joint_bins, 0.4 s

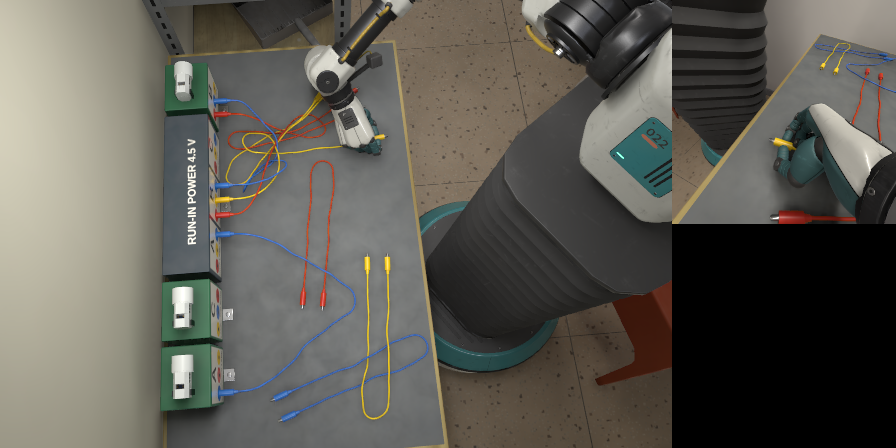R joints -31 60 89 109 -70 -74, 137 -401 -4, -41 23 -88, 49 87 0, 0, tips 18 36 105, 19 57 107, 6 43 71, -9 40 63, -21 39 57. Torso joints 418. Base. Camera 548 -57 1094, -18 -22 -96, -77 64 0

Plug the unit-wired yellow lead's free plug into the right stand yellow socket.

100 171 150 164 167 146 0 126 120 135 126 135 134 128 128 124 128 128 125 128 128 125 128 128 128 128
